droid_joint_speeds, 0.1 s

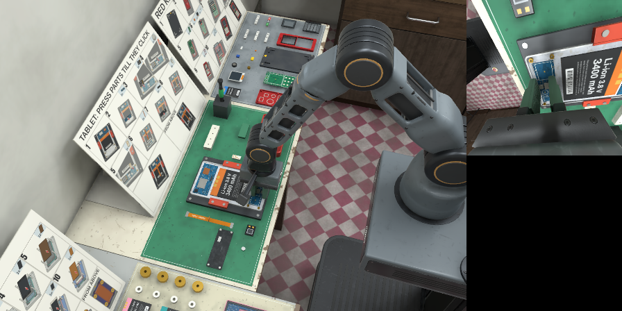R joints -6 38 117 0 25 -85, 452 39 27, 0 0 -100, 100 1 0, 18. Torso joints 522. Base. Camera 294 742 1121, 19 -57 -80, -96 -30 -1

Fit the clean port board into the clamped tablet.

[0.00, 0.00, 0.00, 0.00, 0.00, 0.00, 0.65, 0.000, 0.000, 0.000, 0.00]
